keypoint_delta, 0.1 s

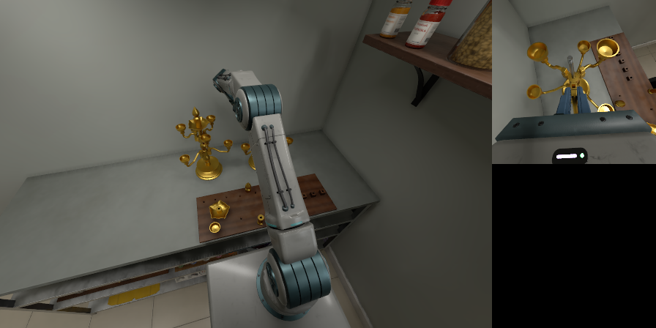R 42 495 711, 57 82 2, 3 0 -100, 11. Base. Camera 783, 0 75 66, 100 0 0

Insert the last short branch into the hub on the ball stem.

R516504504501500484499500506 B500500500
